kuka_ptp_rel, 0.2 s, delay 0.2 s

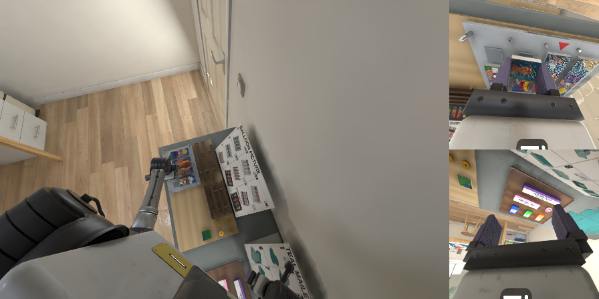R joints -48 -5 0 142 0 -106 1, 75 -210 1077, -20 7 -98, -7 -100 -6, 94. L joints -17 -4 32 93 6 -77 106, 216 393 883, 0 -1 -100, 66 75 -1, 44. Torso joints 672. Base. Camera 207 31 1795, 30 20 -93, 56 -83 0

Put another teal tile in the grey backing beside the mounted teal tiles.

L: PTP_REL {A1 0.10, A2 -0.09, A3 0.14, A4 -0.09, A5 0.02, A6 -0.11, A7 0.19}
L: GRIP(34.8)
